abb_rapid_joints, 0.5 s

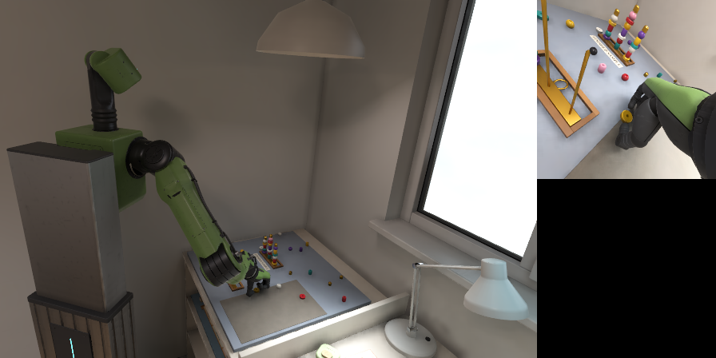R joints -36 43 101 -35 62, 291 -422 774, 2 -1 -100, 89 -45 3, 20, tips 17 23 106, 17 71 108, 6 44 74, -10 40 66. Torso joints 795. Base. Camera -734 -671 1624, 92 21 -33, 25 -97 7
MoveAbsJ [-36.4,43.1,100.8,-35.1,62.2], vmax, fine, tool0;
g_MoveTo 20.0;
Set_thumb [17.0,22.5,106.5];
Set_index [17.0,71.4,107.9];
Set_middle [6.4,43.5,74.0];
Set_ring [-9.9,40.2,65.7];
Set_torso [795.1];
Set_base [0.0,0.0,0.0];

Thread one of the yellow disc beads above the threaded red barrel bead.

MoveAbsJ [-36.1,42.9,100.5,-34.9,61.9], vmax, fine, tool0;
g_MoveTo 12.3;
Set_thumb [17.0,27.5,106.4];
Set_index [17.0,66.4,107.9];
Set_middle [6.4,43.5,73.8];
Set_ring [-9.9,39.8,65.8];
